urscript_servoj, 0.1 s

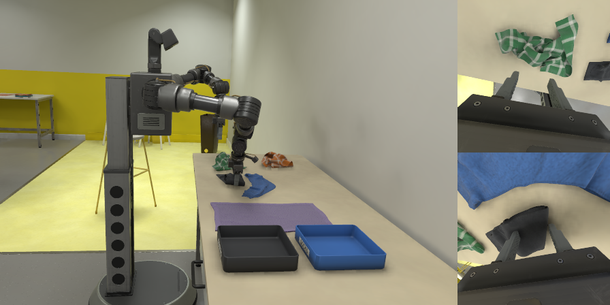R joints 86 22 -117 108 -44 -11 -6, 453 -69 852, 2 34 -94, -6 -94 -34, 60. L joints 111 50 -119 129 -72 3 -14, 412 331 992, 0 0 -100, 0 -100 0, 60. Torso joints 780. Base. Camera 139 -1819 1385, 15 96 -22, 99 -14 5
servoj([1.4970, 0.3797, -2.0362, 1.8801, -0.7623, -0.1852, -0.1048]) # right
rq_move(117) # right
servoj([1.9459, 0.8813, -2.0751, 2.2534, -1.2607, 0.0509, -0.2488]) # left
rq_move(117) # left
set_torso([0.780])
set_base([0.000, 0.000, 0.0000])

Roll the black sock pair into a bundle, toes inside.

servoj([1.4811, 0.3711, -2.0394, 1.8661, -0.7545, -0.1990, -0.1150]) # right
rq_move(133) # right
servoj([1.9455, 0.8816, -2.0753, 2.2528, -1.2605, 0.0508, -0.2498]) # left
